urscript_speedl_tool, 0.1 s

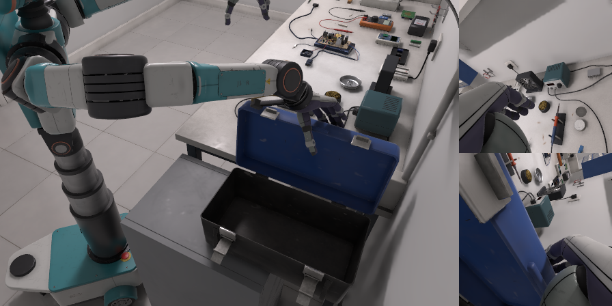R 226 550 627, 41 84 -37, 55 9 83, 93, tips 15 -10 122, 20 106 118, 4 105 123, -13 105 119, -28 102 98. L 52 404 974, 3 100 -1, -98 2 -21, 93, tips 15 10 122, 21 -103 119, 4 -105 123, -13 -106 119, -28 -102 98. Camera 802, 0 69 72, 100 0 0

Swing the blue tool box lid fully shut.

speedl(in_tool([0.001, -0.135, 0.005, -0.54, 0.17, 0.55]), a=5) # right
rq_move(0) # right
set_thumb([0.000, 0.000, 0.000]) # right
set_index([0.000, 0.000, 0.000]) # right
set_middle([0.000, 0.000, 0.000]) # right
set_ring([0.000, 0.000, 0.000]) # right
set_little([0.000, 0.000, 0.000]) # right
speedl(in_tool([0.134, 0.139, 0.076, 0.21, 0.07, 0.58]), a=5) # left
rq_move(0) # left
set_thumb([0.000, 0.000, 0.000]) # left
set_index([0.000, 0.000, 0.000]) # left
set_middle([0.000, 0.000, 0.000]) # left
set_ring([0.000, 0.000, 0.000]) # left
set_little([0.000, 0.000, 0.000]) # left
